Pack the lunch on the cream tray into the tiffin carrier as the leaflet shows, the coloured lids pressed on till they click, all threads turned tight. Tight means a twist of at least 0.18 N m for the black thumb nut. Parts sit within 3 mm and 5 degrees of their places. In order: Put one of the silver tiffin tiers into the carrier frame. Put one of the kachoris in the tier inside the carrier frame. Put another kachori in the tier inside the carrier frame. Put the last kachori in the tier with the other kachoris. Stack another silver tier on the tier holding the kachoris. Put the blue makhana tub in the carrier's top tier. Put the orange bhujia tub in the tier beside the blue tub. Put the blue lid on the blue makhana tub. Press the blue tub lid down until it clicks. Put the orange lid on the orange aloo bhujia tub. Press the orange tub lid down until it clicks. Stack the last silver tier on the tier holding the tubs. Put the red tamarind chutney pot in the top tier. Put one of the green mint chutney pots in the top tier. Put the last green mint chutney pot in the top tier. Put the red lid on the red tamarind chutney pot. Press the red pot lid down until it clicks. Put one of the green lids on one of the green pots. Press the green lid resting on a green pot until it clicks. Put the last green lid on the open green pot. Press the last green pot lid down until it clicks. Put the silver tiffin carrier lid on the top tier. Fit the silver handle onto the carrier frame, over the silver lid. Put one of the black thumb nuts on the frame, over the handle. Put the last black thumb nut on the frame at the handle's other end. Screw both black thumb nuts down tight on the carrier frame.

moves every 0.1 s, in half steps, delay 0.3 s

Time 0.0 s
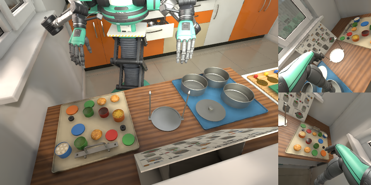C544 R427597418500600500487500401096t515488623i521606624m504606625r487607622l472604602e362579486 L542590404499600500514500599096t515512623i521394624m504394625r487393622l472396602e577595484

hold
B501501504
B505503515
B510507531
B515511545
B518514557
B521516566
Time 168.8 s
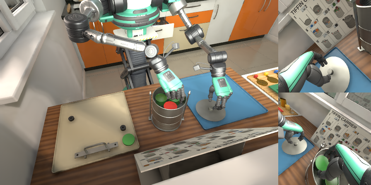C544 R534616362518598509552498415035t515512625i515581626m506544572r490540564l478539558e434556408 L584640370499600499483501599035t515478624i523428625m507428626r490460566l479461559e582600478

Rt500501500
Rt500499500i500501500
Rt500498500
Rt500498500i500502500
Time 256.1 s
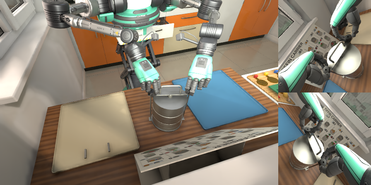C544 R507603358500600500542500409021t514528625i524563626m506564626r490541559l479541554e419542412 L547604359500600500555500583021t515472624i524436626m506437626r490458559l478459554e583560457

R498498501500612503500 L500496503
R498498501500614503500r500501498l500501499
R498498501501614502500t502509498e604512501
R497498503500608500500
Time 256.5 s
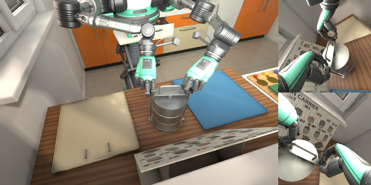C544 R507603358501600500469500405021t515527625i524563625m506564625r490542559l478541553e437542408 L546603358499600500581501559021t515472624i524436626m506437626r490458558l478459553e576559453

R497496503500570500500e565508507
R497496503500528500500
Rt501508498m500496499
Rt501507498i499497499m500497499r500500501
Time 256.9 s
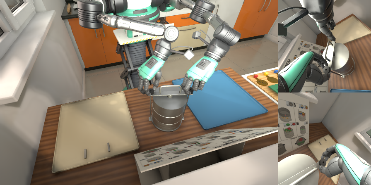C544 R507603358501600500411501455021t515528625i524563625m506564625r490542557l478541552e456545409 L547604358499600500581501559021t515472624i524436626m506437626r490458558l478459553e576559453

Rt501506499i499498499 Lt500495499i499504499m500503499r500500499
R498498501500498500500t500502500i500499500m500499500r500500501 Lt500498500i500501500m500501500
R498498501500496500500t500501500i500501500m500501500r500500499 L500496503500496500500t500501500i500499500m500499500r500500501
Rt500499500i500501500m500502500 Lt500501500i500499500m500499500r500500501
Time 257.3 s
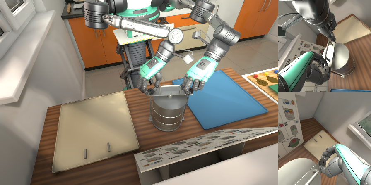C544 R507603358501600501408501460021t515527625i524562625m507563625r490542558l478542552e456544409 L546604358499600500581501559021t515472624i524436626m506437626r490458558l478459553e576559453

R498498501500494500500t500499500i500502500m500502500 L500500503t500502500i500498500m500498500
R498498501498458501500t500498500i500503500m500503500 L498500501t500503500i500498500m500498500
R500498500498416501500t500496500i500507500m500506500r500500501l500500501e428478494 Lt500505500i500495500m500494500l500500501
R498498501500392500500t500495499i500507500r500500503 Lt500504500i500495500m500493499r500500502l500500502
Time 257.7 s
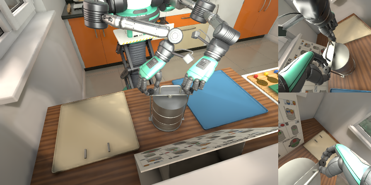C544 R507603358501600501410501457025t515525625i524564625m507565626r490542557l478542552e455544409 L546603359499600500580501560024t515474625i524434626m506435626r490458558l478459552e577560454

R500500503500388500500t500498499i500505500r500499504l501497503e396482505 Lt500502500m500495499l501502505
R501500502500386500500l501498504 Lr500503504
R503500500500388500500t500501500l500500503e400498517 L500500500500496500500r500502504l500500503
R501500502500394497500r500500502l500500503 L502500499500466500500r500501504l500500502e538500518
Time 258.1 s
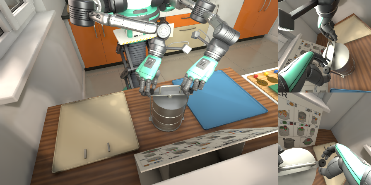C544 R507603358500600500458500409035t515521624i524571625m507571626r490542560l478541554e438540408 L546603359499600500580501560034t515478625i524429626m507428625r490458560l478459555e577560454

R501500502500400497500r500500502 L503500500500430500500r500500503l500500502
R500498500500406497500l500500502 L500500503500414500500
R500498500500412497500r500500502l501500501 L498500504498414501500r500500502
R500498497500418497500r500500502l501500501e478514508 L498498501498414501500l500501501
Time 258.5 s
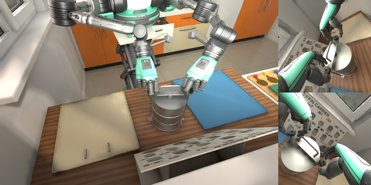C544 R507603358500600500534500406035t515522624i524571625m507571626r490541563l478540558e420541412 L547604358500600500562500578035t515478625i524428626m507428625r490460564l478460558e584559457

R500500497500444497500 L499500498500408500500e491484495
R500498497500476497500 L500500497501400502500
Rr500499501 L500502500501392502500
L502498499500388500500
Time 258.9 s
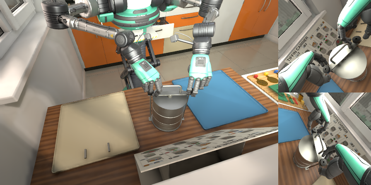C544 R507602358501600499579499438035t515522624i524571625m507571626r490541565l479539559e414544413 L546604359500600500504500600035t515478625i524428626m507428625r490460566l478461560e587556459

L499498498500386500500e402488456
L498498501500388500500
L498498504502418499500
L498500504502462499500
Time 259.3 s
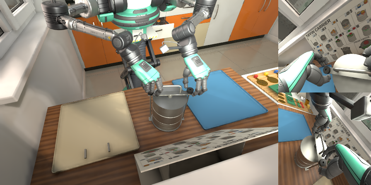C544 R507603358501600500580499440035t515522624i524571625m507571626r490540566l479539559e414545413 L547604358499600500432499573035t515478625i524428626m507428625r490460566l478461560e573554452

hold
hold
L500500503
hold
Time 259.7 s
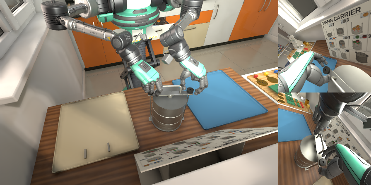C544 R507603358501600500580499440035t515522624i524571625m507571626r490540566l479539559e414545413 L547604359500600500410500544035t515478625i524428626m507428625r490460566l478461560e561554448

Rt500504500i500496500m500495500 Lt500495500i500506500m500504500
R500500500498502501500t500505500i500495500m500494500 L497500500501502502500t500494500i500507500m500505500
R500502500498504501500i500495500 L497500500501504502500i500507500m500505500
Rt500504500i500494500m500494500 Lt500495500i499507499m500505500
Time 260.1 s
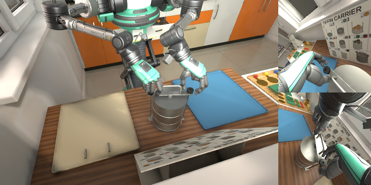C544 R507603358501600500580499440033t515522624i524571625m507570626r490540566l479539559e414545413 L546604359500600500410499544033t515477625i524429626m507429625r490460566l478461560e561554448

Rt500504500i500495500m500494500 L500500500t500495500i499507499m500505500
Rt500499500i500494500m500494500 Lt500500499i500502499m500505500
Rt500502500i499498500m500498499 Lt500496499i500503499m500501499r500500499l501500499
Rt500507498i499497499m500497498r500500498l500500499 Lt501491498i499504499m500502499r500500497l501500497
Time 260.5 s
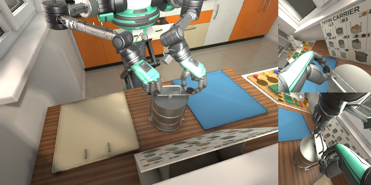C544 R507603358501600499579499439022t515527625i524565626m507563626r490540566l479539559e414544413 L546604359499600501411499545022t515472625i524436626m507435626r490460566l478461560e561554448

Rt500509498r500500497l500500497 L498500501500514500500t500493498i499503499m500500499
Rt500510498i499495498m499495498 L500498500500554500500m500501499r500500497
Rr500500497 L500498500500592500500t500495499i499504499m500502499r500500497l500500498e603498532
Rr500500497l501501498 L501498502500610500500
Rt501507499l501501498 L501498502500612500500t500494499i500505499r499499497l500499498
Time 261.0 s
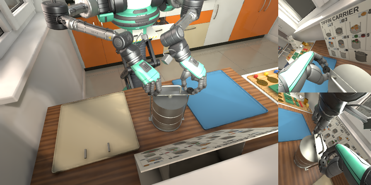C544 R507603358501600499579499439021t515528624i524564626m507563626r490540564l479539557e414544413 L546604359499600501415499553021t515471624i524436626m507434625r491460564l479461557e567554449

Rt501506499i500496499m500496499r500501497l500501498 L500498500500610500500t500493499l500499498
R498498501500508500500 L498496501498606501500t500493498m500503499r500499498e544516529
R498498501501540502500 L500496500498598501500i499505499r500499498l500499498
R498498501501570502500r500501500 L500496500498592501500r500499498
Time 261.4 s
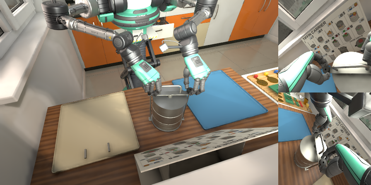C544 R507603358501600499579499439021t515527625i524564625m506562626r490540561l479540555e414545413 L546604359500600502476499597021t516471624i524436626m507435625r490459561l479461555e585556457

R498498501500586500500 L500496500498590501500l500499498
R498498501499592498500t502507498i499495499 L500496500498592501500
R498498501500596500500t502508498r499501499l500500499 L500496500498584501500
R498498501498602501500m500496498 L498496501498552501500
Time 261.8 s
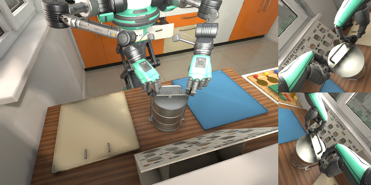C544 R507603358500600500554500416020t514528625i524564626m506562626r490541559l478541554e417542412 L546604359500600501544499590020t516471624i524437626m507435625r490458558l478459553e585560458

R500498500500610503500r500501498e594492483 L498496501500520500500
R501496502501614502500l500500499
R500496503501614502500
R500496503500614500500e605518499
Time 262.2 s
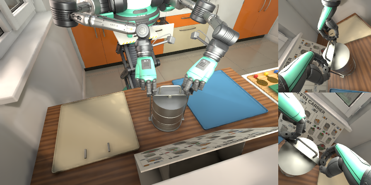C544 R507603358500600500486500401020t515527624i524563626m506562626r490542559l478541553e432541409 L546604358499600500580501559021t516472624i524437626m507435625r490458558l478459552e576560453

R500496503500604500500
R500496503501564502500
hold
Lt499493498r500499499
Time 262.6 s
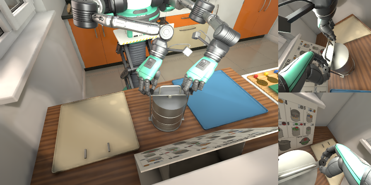C544 R507603358501600500418501443020t514527624i524563626m506562625r490542558l478541552e453544409 L546604358499600500581501559021t516472624i524437626m507435625r490458558l478459552e576559453

hold
Rt502506499i499497499m500498499 Lt499495499i499503499m500502500
R498496501500498500500t501502500i500499500m500499500 L500496503500498500500t500498500i500501500m500501500r500501500
R498496501499496498500t500499500i500501500m500501500 L498496501500496500500t500501500i500499500m500499500r500501501
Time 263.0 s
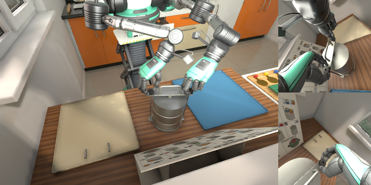C544 R507603358500600501409500459020t514527624i524563626m506562625r490542558l478541552e456545409 L546604358499600500581500559021t516472624i524437626m507435625r490457557l478459552e576559453

R500498500t500499500i500502500m500502500 L500496500t500501500i500499500m500498500
R501498502500488500500t500498500i500502500m500503500 Lt500502500i500498500m500498500
R503500500500450500500t500498500i500503500m500503500 Lt500502500i500497500m500497500
R502500499500410500500t500494500i500507500m500508500r500499502l500500501e421476495 Lt500505500i500493500m500495500r500500502l500500501
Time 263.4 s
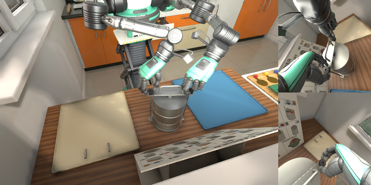C544 R506603358501600500409501457023t514525625i524564626m506563626r490542558l478541552e455545409 L546603358499600500580501560023t516473625i524436626m507434625r490458558l478459552e576559453

R498500501500392500500t500497500r500498503l501498503 Lt500504500m500496500r500502503l500500503
R498500504500388500500t501499500r500498504 Lr500503504l500501503
R500500503500388500500r500498504l501498503e399490513 Li500498499r500502504
R500500500500390500500i499500500l500500502 L502500499500492500500i500500499r500500502l501502503
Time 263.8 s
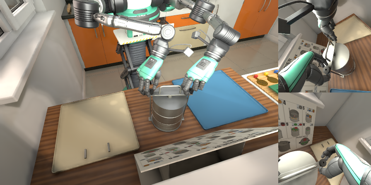C544 R507603358500600500445500417034t514521625i524570626m506570626r490541559l478540553e442542408 L546604358499600500580501560032t515477625i524430626m507429625r490459560l478459553e576560453

R500498500499396498500r500500502l500500502 L502502499499458498500r500500502l501502503e545500523
R500500500500402497500r500500502 L501502502499426498500r500500502l501501503
R501498502500408497500r500500502l501500502 L500500503498412501500r500500502
R500500500502412499500 L498500501498412501500l500500501
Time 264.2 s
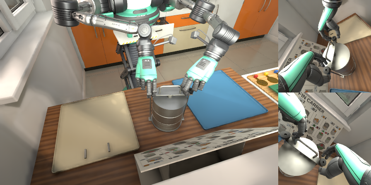C544 R507603358499600500521500402035t515522625i524572626m506572626r490540563l478539557e422541411 L546604358500600500572500570034t515478624i524429625m507429625r490461563l479461557e580560455

R500498497500422497500r500500502 L497498500500410500500r500499501l500500501
R499500496500454497500l500500501 L499500498501404502500r500499501
R500500497500484497500 L499500498501396502500
R500500500 L500498500500390500500
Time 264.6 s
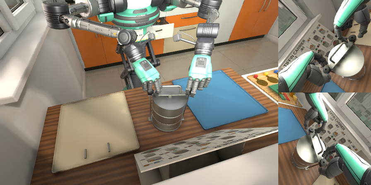C544 R507603358500600499575500434034t515522625i523572626m506572626r491540565l479539559e414545413 L546604359501600500516499599034t515478624i524429625m507429625r490460565l479461559e587557459

R498498501500500500500e498492501 L500498500500388500500
L500498500500386500500
R500500500 L500500503500394500500
L498500504502432499500
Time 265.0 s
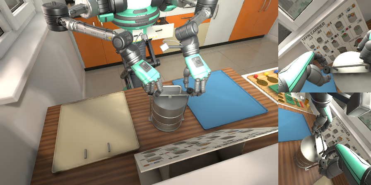C544 R507603358501600499580499439034t515522625i523572626m506572626r491540566l479539559e414545413 L546604358499600501443499582034t515478624i524429625m507429625r490460566l479461559e576554453

L498500504503472500500
hold
L500500503
hold
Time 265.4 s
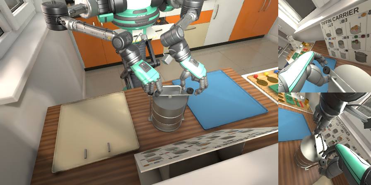C544 R507603358501600499580499439034t515522625i523572626m506572626r491540566l479539559e414545413 L546604358499600501410499544034t515478624i524429625m507429625r490460566l479461559e560554448

hold
R499498498500502500500t500506500i500494500m500494500 L500500500500502500500t500495500i500504500m500505500
R500498500502504499500 L500500500500504500500
Rt500506500i500493500m500494500 Lt500495500i500504500m500505500
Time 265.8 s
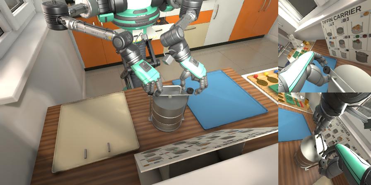C544 R507603358501600499580499439034t515522625i523572626m506572626r491540566l479539559e414545413 L546604358499600501410498543034t515478624i524429625m507429625r490460566l479461559e560554448

R500500500t500501500i500493500m500494500 Lt500495500i500504500m500505500
Ri500493500m500494500 Lt499495500i500504500m500505500
R500500500i500498499m500494499 Lt499500500i500504500m500506500
Rt501506499i500497499m500499499 Lt500498499i499500500m500502499
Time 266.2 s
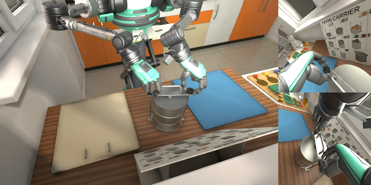C544 R507603358501600500578499438023t515526625i523564626m506565626r491540566l479539559e414545413 L546604358499600501411498545024t516473625i524434625m507434625r490460566l479461559e560554448

Rt501511497i499496498m500498498r500501498l500501498 L500500500500508500500t501493498i499501499m499503498r500500499l500499499
Rt501510498r500500497l501500497 L498500501499546498500t501490497i499501499r500500497l501500497e561494515
Rt500507498m500498499 L500498500499588498500t501491498i500503499
Rt500506499m500497499r500500497l500500498 L501498502500608500500m500504499r500500497l501500497
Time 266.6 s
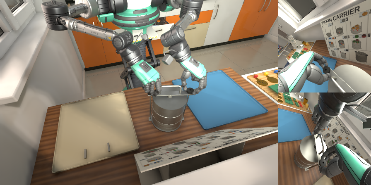C544 R507603358501600500578499438021t515526625i524563626m506563626r491540566l479539559e414545413 L546604358499600501412498547022t515473624i523435625m507436626r490460566l479461559e561555448

Rl500501498 L500498500500612500500t499494499r500500497l500500498
Rt501507499i500496499r499501498 L500498500500610500500l500500498e569508537
R500498500500504500500r499501498l500501498 L498496501500608500500r500500497l500499498
R498498501500532500500t501508498 L498496501498600501500
